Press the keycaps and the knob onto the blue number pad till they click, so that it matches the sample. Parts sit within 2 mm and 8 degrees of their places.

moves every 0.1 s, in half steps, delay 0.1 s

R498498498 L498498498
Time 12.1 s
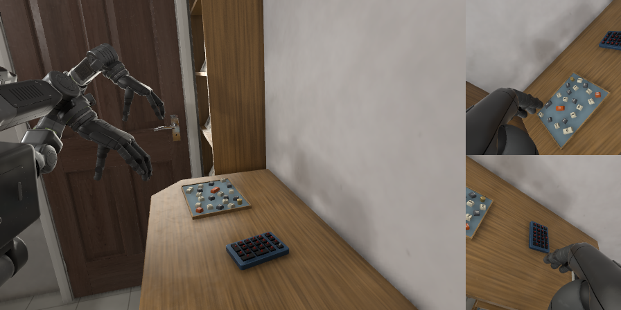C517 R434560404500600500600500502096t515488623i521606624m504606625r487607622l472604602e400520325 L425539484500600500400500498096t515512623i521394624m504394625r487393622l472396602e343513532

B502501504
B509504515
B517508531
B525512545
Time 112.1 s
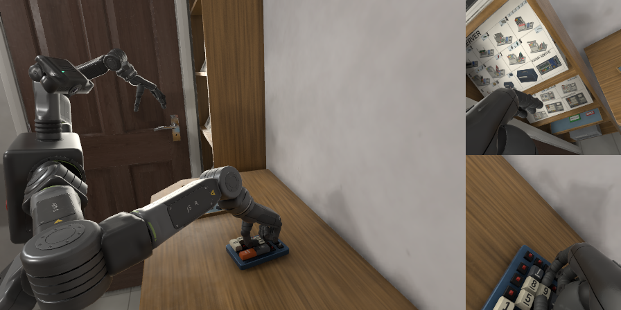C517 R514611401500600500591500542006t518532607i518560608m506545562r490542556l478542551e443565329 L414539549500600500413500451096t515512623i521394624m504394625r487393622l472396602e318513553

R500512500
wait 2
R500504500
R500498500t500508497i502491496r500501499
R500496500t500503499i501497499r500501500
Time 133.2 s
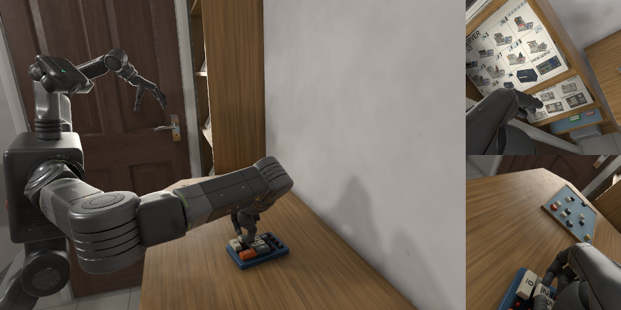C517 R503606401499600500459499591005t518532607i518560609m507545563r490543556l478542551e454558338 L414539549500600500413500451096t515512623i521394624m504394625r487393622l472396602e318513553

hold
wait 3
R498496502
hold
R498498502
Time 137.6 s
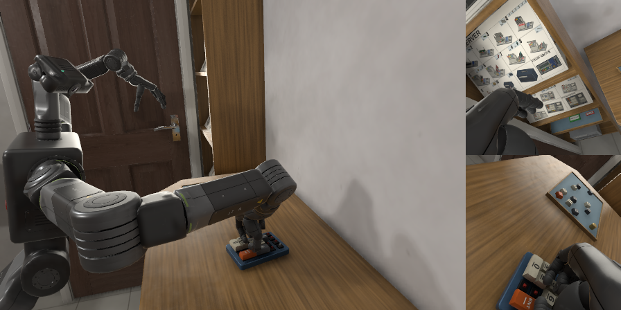C517 R507609397503600494460507591009t518530606i518564609m507544573r490540566l479539559e454558339 L414539549500600500413500451096t515512623i521394624m504394625r487393622l472396602e318513553

R478468538500510500500
R458464570502518500500i500498498
R445468596502526500500i500497497e494488499
R438480606502530500500m499500501e500484504
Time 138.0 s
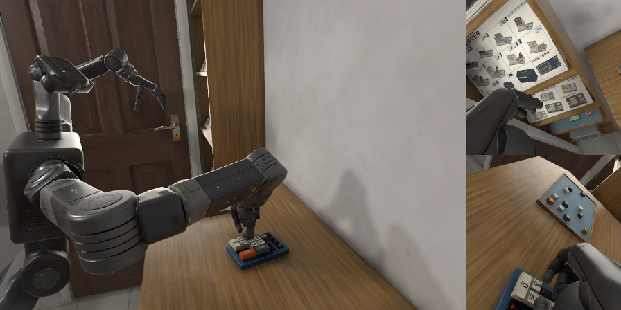C517 R501603408502600494469506595010t518530606i517565610m507544573r490540566l479539559e453556338 L414539549500600500413500451096t515512623i521394624m504394625r487393622l472396602e318513553

R434490613504530502500e509486511
R433498615504530502500m500500501e516482519
R434498613504530500500e523474528
R435498615506532499500e530464543
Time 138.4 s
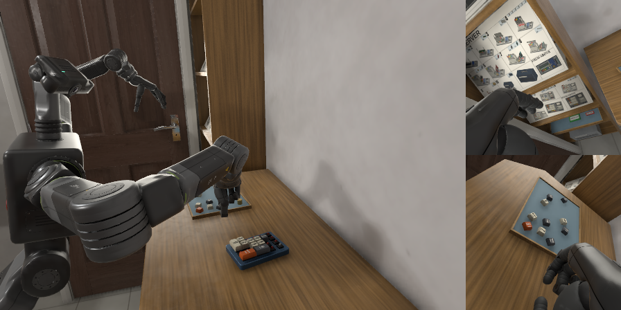C517 R487601431500600495491505599009t518530606i518564608m506544574r490540566l479539559e457552343 L414539549500600500413500451096t515512623i521394624m504394625r487393622l472396602e318513553

R435502615506532499500e536452559
R436514613506530499500e539446573
R440528604506528499500
R453536579504522500500
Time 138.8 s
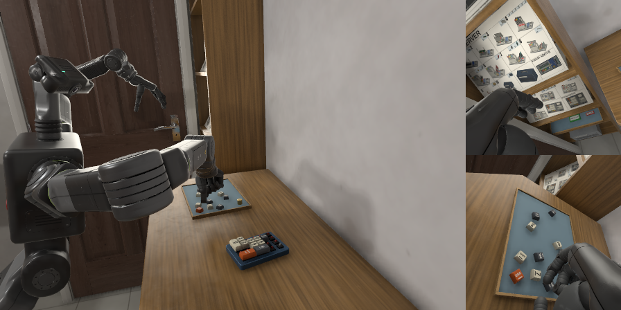C517 R473603456500600498514502599009t518530606i518564608m507544574r490540566l479539559e465541358 L414539549500600500413500451096t515512623i521394624m504394625r487393622l472396602e318513553

R469534551502514500500
R484526524
R495518507502502500500
hold
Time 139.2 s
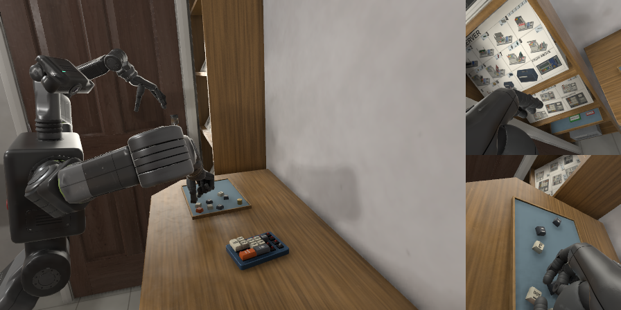C517 R467609465500600499522501597009t518530606i518564608m507544574r490540566l479539559e469539366 L414539549500600500413500451096t515512623i521394624m504394625r487393622l472396602e318513553

hold
hold
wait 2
R500500498
hold
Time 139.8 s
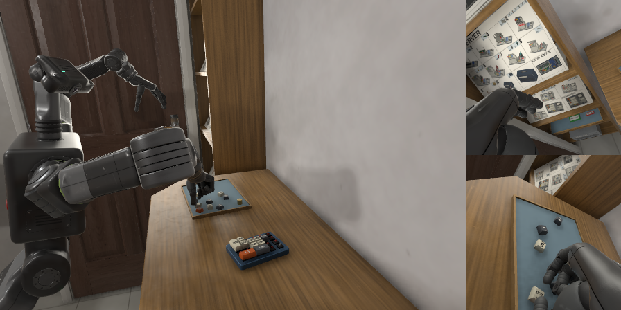C517 R468610465500600500523500597009t518530606i518564608m507544574r490540566l479539559e469540366 L414539549500600500413500451096t515512623i521394624m504394625r487393622l472396602e318513553

R500500498
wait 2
R500508498
R498516498
R498514498
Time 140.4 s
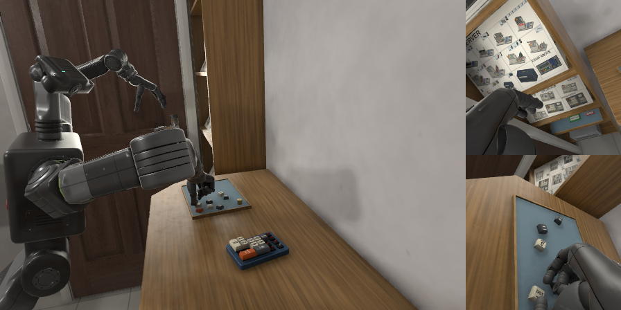C517 R468611465500600500523500597009t518530606i518564608m507544574r490540566l479539559e469541366 L414539549500600500413500451096t515512623i521394624m504394625r487393622l472396602e318513553

R498508498
hold
hold
R500498500
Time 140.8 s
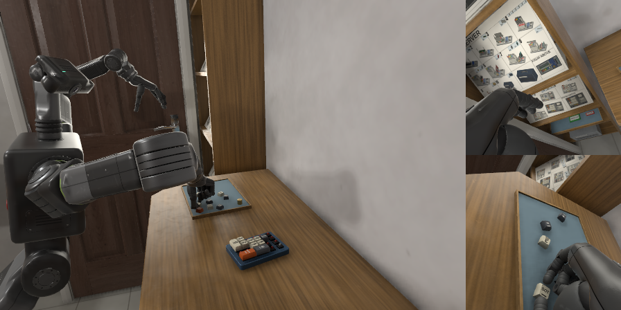C517 R468614465500600500523500597009t518530606i518564608m507544574r490540566l479539559e470542366 L414539549500600500413500451096t515512623i521394624m504394625r487393622l472396602e318513553

Rt500505500i501495500
hold
Ri501495500
Rt500499500i500498499
Rt501503498i501494497m500500498r500500498l500500499
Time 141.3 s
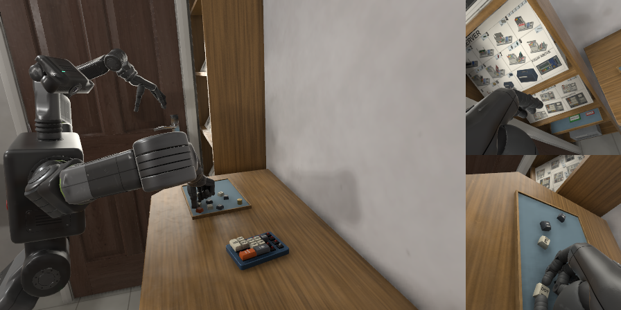C517 R468614465500600500523500597005t517532607i518561609m507544574r490540566l479539559e470542367 L414539549500600500413500451096t515512623i521394624m504394625r487393622l472396602e318513553

Rt501508496i501491495m500500497r500500497l500500497
Rt501510495i502491495m500500497l501500497
Rt501511495i502490495m500500497r500500497
Rm500500497r500500497l501501498
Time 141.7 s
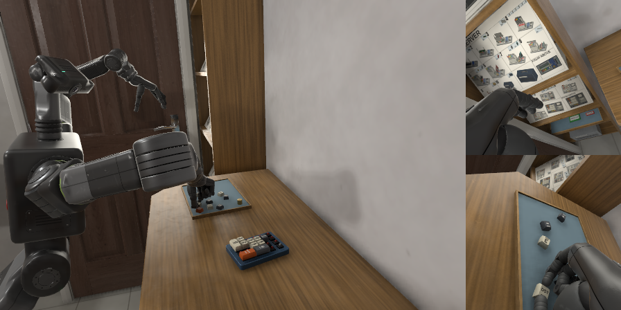C517 R468614465500600500523500597005t518532607i519560608m507544571r490540563l479539556e470542367 L414539549500600500413500451096t515512623i521394624m504394625r487393622l472396602e318513553

Rm500500497l500500498
Rm500500497r500500497l500500498
R500494498m500500497l500500498e498494498
R500482498m500500497r500501497l500501498e494484497
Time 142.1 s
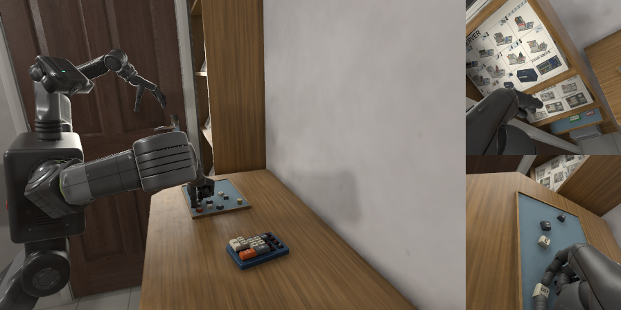C517 R468614465500600500523500597005t518532607i519560608m507544568r491540560l479540554e470542367 L414539549500600500413500451096t515512623i521394624m504394625r487393622l472396602e318513553

R503466492500502500500
R508458479500508500500i501489494m500500497l500501498
R520454454502518500500m500501498r499501499
R533454427500528500500e464530419
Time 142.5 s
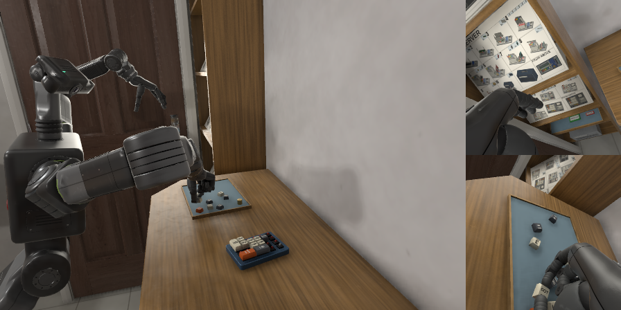C517 R470606460500600500529500596005t518532607i518560608m507544564r490541557l479541551e466539360 L414539549500600500413500451096t515512623i521394624m504394625r487393622l472396602e318513553

R541464406500534500500
R545484399500536500500m500501499r500501499l500501500
R547496399498538500500
R549500399498540500500
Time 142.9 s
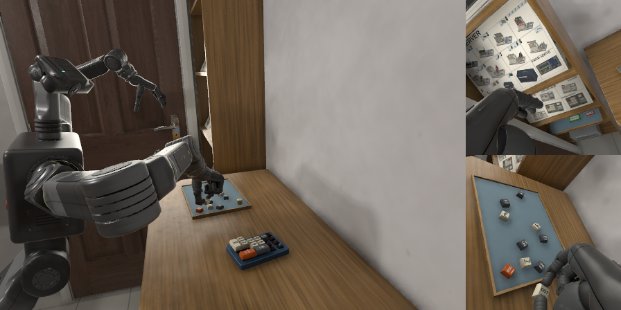C517 R478601442500600501550499587006t518532607i518560608m507545563r490542557l478542551e458548345 L414539549500600500413500451096t515512623i521394624m504394625r487393622l472396602e318513553

R549498401498538500500
R547498401498538500500
R549498401498538500500
R547500401498538500500
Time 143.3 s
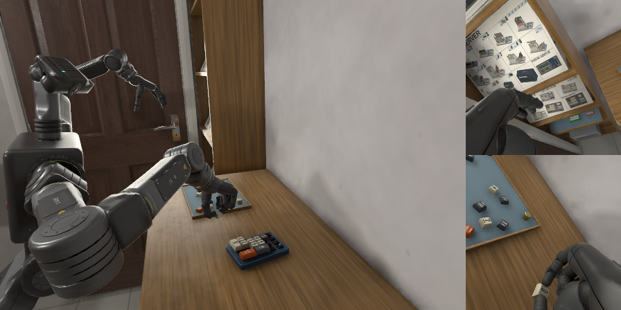C517 R490601418500600501575500566006t518532607i518560608m507546563r490542556l478542551e443564329 L414539549500600500413500451096t515512623i521394624m504394625r487393622l472396602e318513553

R547500401498538498500
R547500403498538498500e460544482
R539508420498532500500e468540485
R527520445498522500500
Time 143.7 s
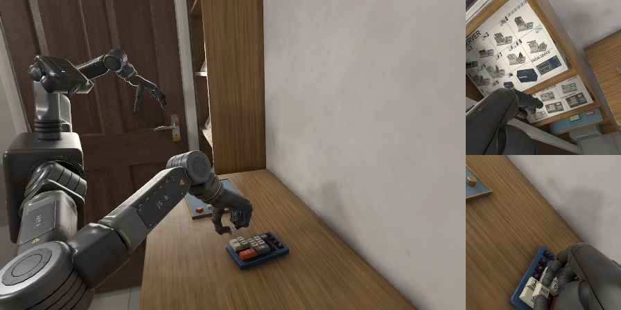C517 R498601400500600501589500546006t518532607i518560608m507546563r490542556l478542551e435571325 L414539549500600500413500451096t515512623i521394624m504394625r487393622l472396602e318513553

R517526468498512500500
R507520487
R502512500
hold
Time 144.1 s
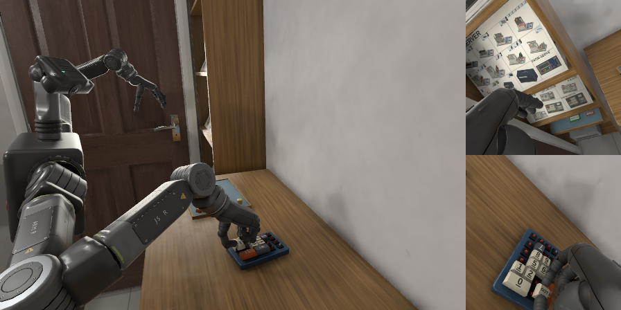C517 R501606394500600500592500539006t518532607i518560608m507546563r490542556l478542551e432575324 L414539549500600500413500451096t515512623i521394624m504394625r487393622l472396602e318513553

R500500502
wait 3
R498498502500502500500
hold
R500498502
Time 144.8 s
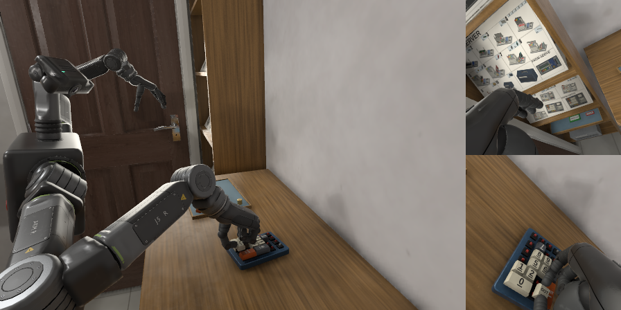C517 R501607394500600500592500539006t518532607i518560608m507546563r490542556l478542551e432575324 L414539549500600500413500451096t515512623i521394624m504394625r487393622l472396602e318513553

hold
hold
hold
R500504502500492500500
R500508504498488502500
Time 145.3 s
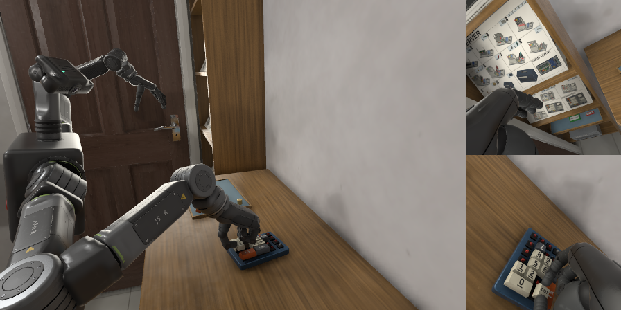C517 R501607394500600500591500541006t518532607i518560608m507546563r490542556l478542551e432575324 L414539549500600500413500451096t515512623i521394624m504394625r487393622l472396602e318513553

R500510504498492502500t500511494r500501499
R500510502500496500500
R500508500
R498504500t500509495i502492496
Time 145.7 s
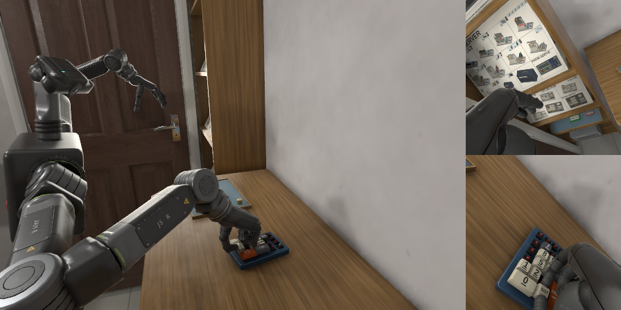C517 R502609394499600500590501544006t518532607i518560608m507546563r490543556l478542551e432575324 L414539549500600500413500451096t515512623i521394624m504394625r487393622l472396602e318513553

Rt500503499i500497499
R500500502t500499500i500501500
Rt500498500
Rt500497500i499503500
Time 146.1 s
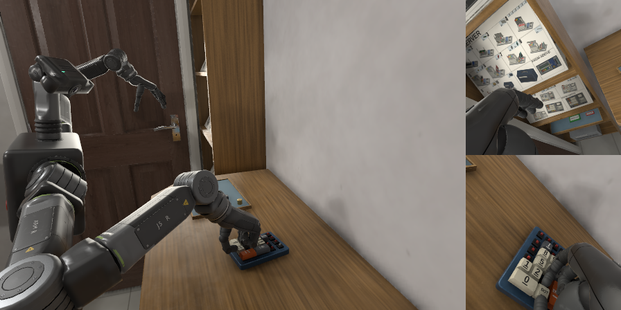C517 R502610394499600500590501544006t518531607i518560608m507546563r490543556l478542551e432575324 L414539549500600500413500451096t515512623i521394624m504394625r487393622l472396602e318513553

hold
Rt500499500
Ri499502500
R500498500t500501500
R500492500i499502500
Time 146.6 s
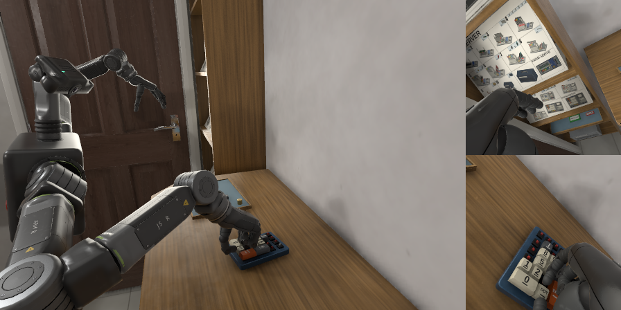C517 R502610394499600500590501544010t518529607i518563608m507546563r490543556l478542551e432575324 L414539549500600500413500451096t515512623i521394624m504394625r487393622l472396602e318513553

R498486500i500501500
R483486492497500506500m500499504r500500503l501498502
R470492481495500511500m500498507r500499504l500499503
R478502484495500509500m500498507r500498507l501498506
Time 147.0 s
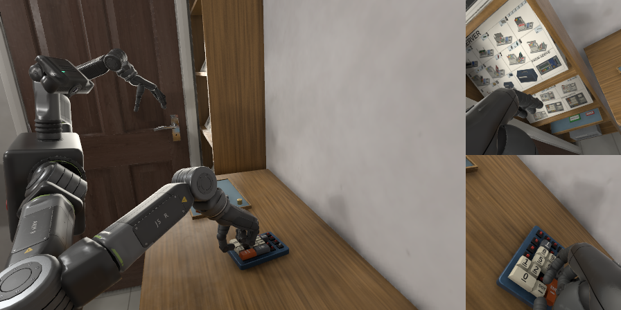C517 R498608392495600498590505544009t518530607i518564608m507544566r490543558l479541553e430576323 L414539549500600500413500451096t515512623i521394624m504394625r487393622l472396602e318513553

R491508495m500499507r500499504l500500504
R500510502r500500503l500499502e498508498
R500512502500500500500m500500503r500500502l500500502
R500514500
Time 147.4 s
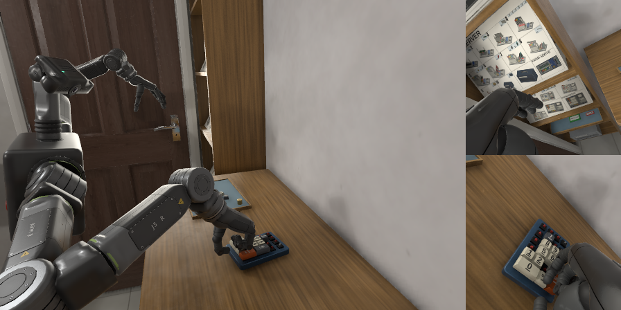C517 R497609391494600497590506544008t518530607i518563607m507543573r490542563l478540557e430577323 L414539549500600500413500451096t515512623i521394624m504394625r487393622l472396602e318513553

R498518500i500501501r500500502
Rr500499501l500500501
Ri500501503r500499501
Ri499502504r500499501
hold
R496512500i499502504l501499500
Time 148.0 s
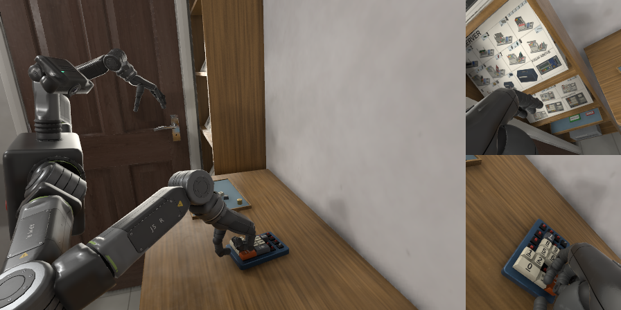C517 R498609391496600498590505544008t518530607i518562606m507543573r490540565l478540559e429578323 L414539549500600500413500451096t515512623i521394624m504394625r487393622l472396602e318513553

R496500500i499503505
R496488502498498504500
R496478516498488502500
R491468537500476500500
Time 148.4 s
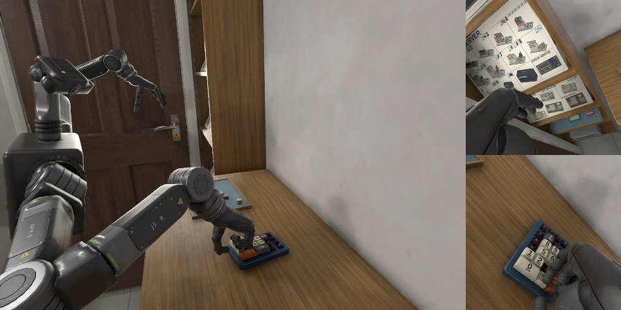C517 R497608392494600497589506545009t518530607i517565610m507543573r490540565l479539559e430577323 L414539549500600500413500451096t515512623i521394624m504394625r487393622l472396602e318514553

R483466570500458498500i500499498l500500501
R475468595502442498500m500500501
R470480609502432500500i501499498
R471492613502430500500i500499499
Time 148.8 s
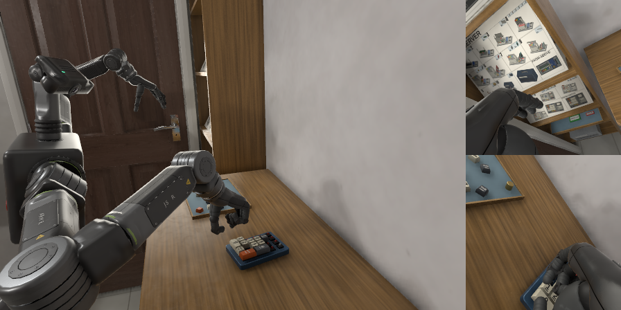C517 R493601407497600496568505573009t518530607i517564609m507543574r490540566l479539560e437570326 L414538549500600500413500451096t515512623i521394624m504394625r487393622l472396602e318513553

R471500613504428498500
R469500613504428500500
R469498613504428500500e571436576
R471498613506428499500e571442588
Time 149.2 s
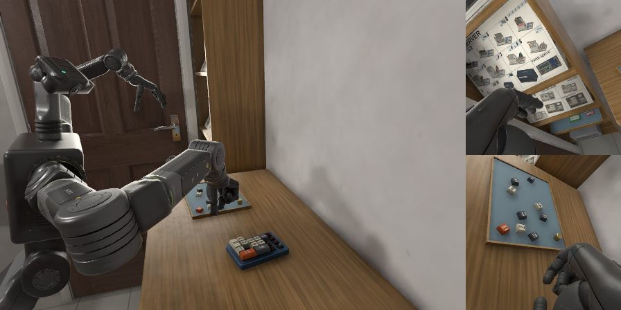C517 R486601435499600496515504599008t518530607i518564608m507543574r490540566l479539560e455553341 L414539549500600500413500451096t515512623i521394624m504394625r487393622l472396602e318513553

R471498613506428499500
R471502613504430502500
R470514611504430502500
R472530603504434502500e556510621
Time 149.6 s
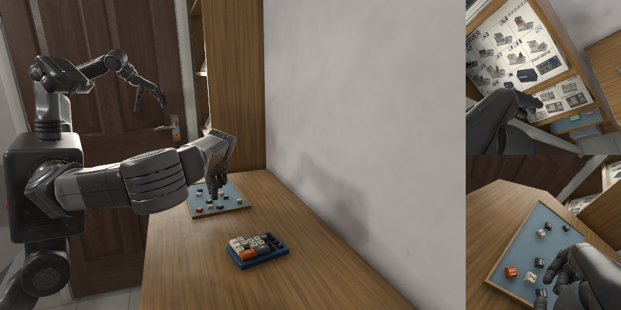C517 R480601456500600498469502595008t518530607i518564608m507543574r490540566l479539560e467547358 L414539549500600500413500451096t515512623i521394624m504394625r487393622l472396602e318513553

R477536577504450502500e537512595
R484532548504468500500
R492524521502486500500
R498516504
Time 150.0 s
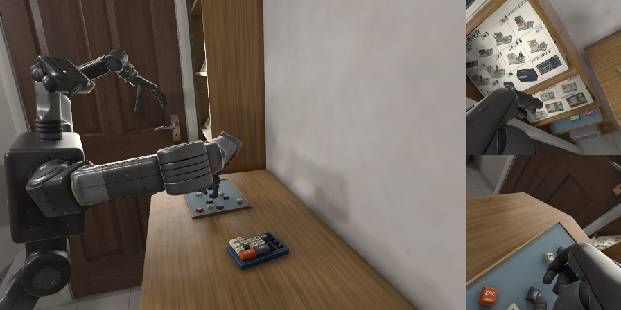C517 R476609471500600500439500580008t518530607i518564608m507543574r490540566l479539560e476550380 L414539549500600500413500451096t515512623i521394624m504394625r487393622l472396602e318513553

hold
hold
hold
hold
hold
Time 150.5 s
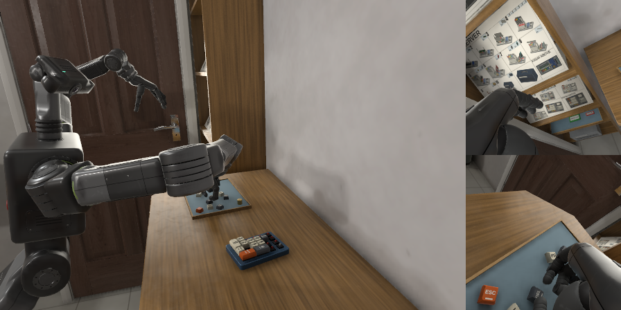C517 R476611471500600500439500580008t518530607i518564608m507543574r490540566l479539560e476550380 L414539549500600500413500451096t515512623i521394624m504394625r487393622l472396602e318513553

R498498496
hold
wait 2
R498508498
R498516496
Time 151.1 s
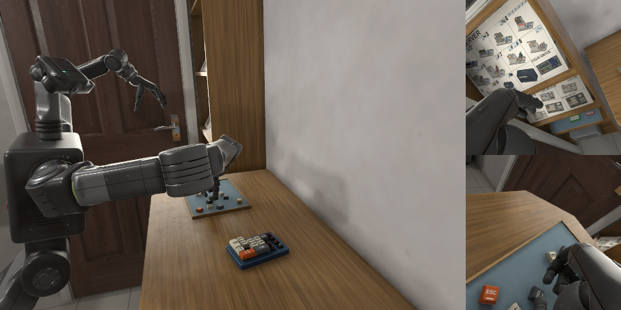C517 R476611471500600500440500580008t518530607i518564608m507543574r490540566l479539560e476551380 L414539549500600500413500451096t515512623i521394624m504394625r487393622l472396602e318513553

R500516496
R500510498
hold
hold
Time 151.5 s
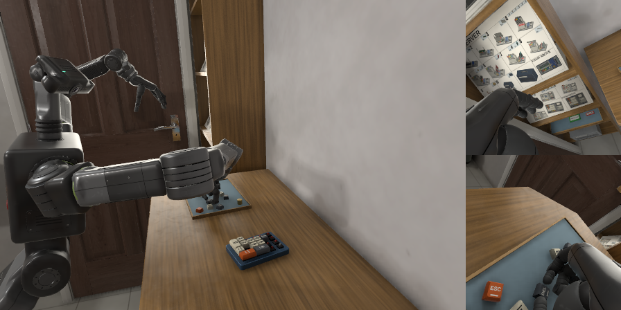C517 R476614471500600500440500580008t518530607i518564608m507543574r490540566l479539560e477552380 L414539549500600500413500451096t515512623i521394624m504394625r487393622l472396602e318513553

Rt500503500i501497500
Rt500505500i501495500
Ri501495500
Rt500502499
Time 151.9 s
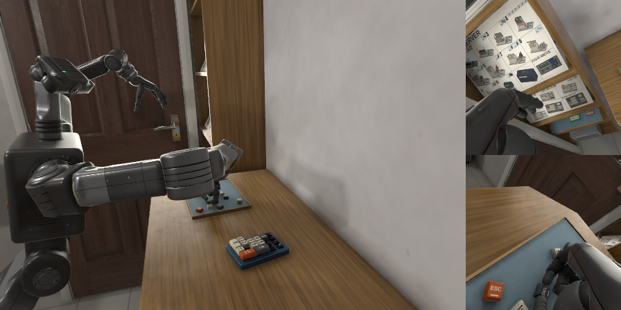C517 R476614471500600500440500580005t518532607i518561608m507543574r490540566l479539560e477552380 L414539549500600500413500451096t515512623i521394624m504394625r487393622l472396602e318513553

Rt500502497i500496497m500500499l500500499
Rt501506495i501493495m500500497r500500497l500500497
Rt501510495i502490494l501500497
Rm500500497r500500497
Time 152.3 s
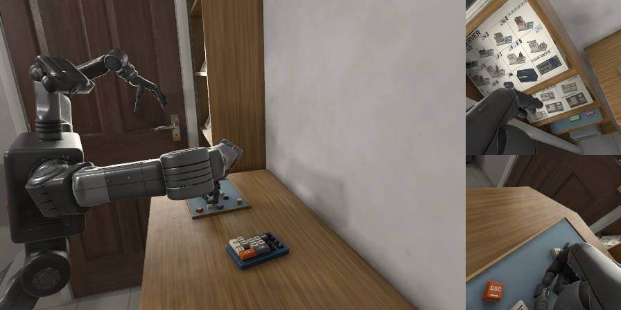C517 R476614471500600500440500580005t518532606i518560608m507543572r490540564l479539558e477552380 L414539549500600500413500451096t515512623i521394624m504394625r487393622l472396602e318513553

Ri502489495m500500497r500500497l501501497
Rt501511495m500500497
Rm500500497r500500497
R498496498m500500497r500500497l500500498
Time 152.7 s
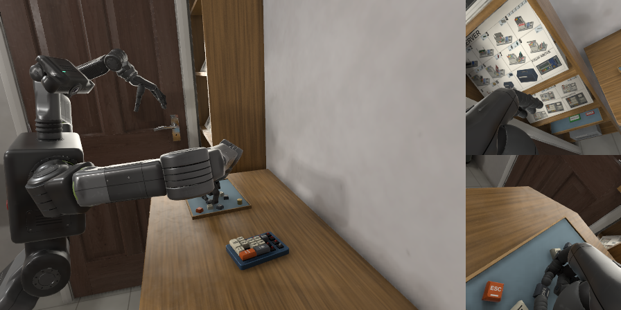C517 R476614471500600500440500580005t518532607i519560608m507543569r491540561l479540555e477552380 L414539549500600500413500451096t515512623i521394624m504394625r487393622l472396602e318513553

R498486498
R500472498m500500497r499501498l500500498
R503462492500510500500
R510456481500526500500
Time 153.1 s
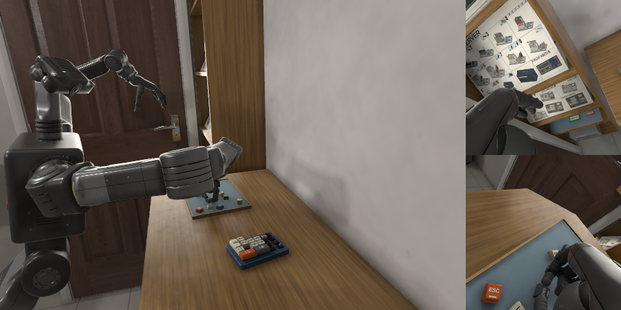C517 R476611471500600500440500580005t518532607i519560608m507543566r490540558l479540553e476551379 L414539549500600500413500451096t515512623i521394624m504394625r487393622l472396602e318513553

R521454466500546500500m500501498r500501499l500501499e477466444
R532456455500564500500e465462427
R535470448500574500500e461468423
R535492446500576500500m500501499r500501499l500501499
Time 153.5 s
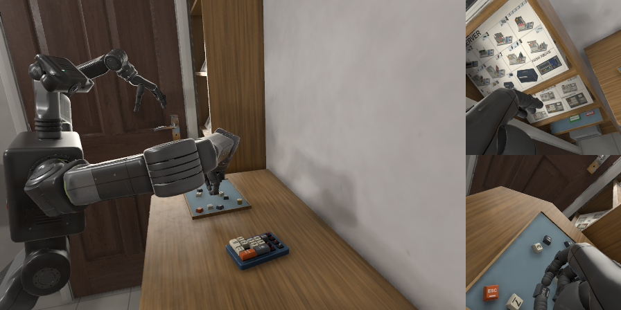C517 R481602464500600500468500595005t518532607i519560608m507544563r490541557l478541552e471545368 L414539549500600500413500451096t515512623i521394624m504394625r487393622l472396602e318513553

R537496448500578500500
R535498446500578500500e469504447
R535498446500578500500e475520452
R537498446500578500500e480522462
